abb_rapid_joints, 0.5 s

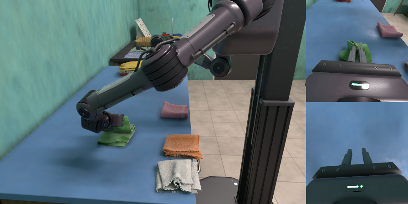R joints -5 -9 23 119 -34 -89 16, 458 -302 895, 37 -5 -93, -13 -99 0, 32. L joints 56 33 -85 53 -48 50 14, 518 79 837, -11 -90 -43, -99 12 0, 9. Torso joints 783. Base. Camera 250 903 1285, 13 -90 -41, -99 -12 -4
T_ROB_R: MoveAbsJ [-5.4,-8.8,22.8,118.5,-33.5,-88.9,16.1], vmax, fine, tool0;
T_ROB_R: g_MoveTo 31.6;
T_ROB_L: MoveAbsJ [55.7,32.5,-85.0,53.3,-48.2,49.7,13.9], vmax, fine, tool0;
T_ROB_L: g_MoveTo 8.8;
Set_torso [783.3];
Set_base [0.0,0.0,0.0];

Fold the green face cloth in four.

T_ROB_L: MoveAbsJ [57.3,32.8,-87.3,51.0,-49.3,52.9,12.2], vmax, fine, tool0;
T_ROB_L: g_MoveTo 31.8;
